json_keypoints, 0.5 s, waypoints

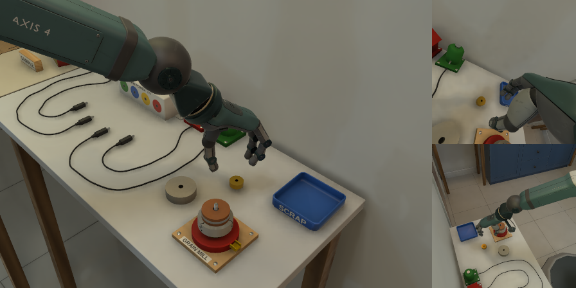R 689 79 97, 1 0 -100, 99 10 1, 53, tips 15 13 124, 24 81 125, 6 81 125. Base. Camera 510 -467 577, 21 76 -61, 97 -25 2
{"arm": {"points": [688.0, 79.0, 216.6, 652.6, 75.5, 96.3, 725.0, 82.8, 96.8], "thumb": [15.1, 13.2, 124.1], "index": [23.7, 80.7, 125.2], "middle": [6.2, 81.1, 124.9]}, "base": [0.0, 0.0, 0.000]}

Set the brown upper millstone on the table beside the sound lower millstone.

{"arm": {"points": [639.5, 1.5, 206.1, 602.1, 2.1, 86.3, 675.8, 0.5, 86.0], "thumb": [15.2, 12.5, 124.1], "index": [23.7, 81.1, 125.2], "middle": [6.2, 81.4, 124.9]}, "base": [-0.2, 0.0, 0.000]}
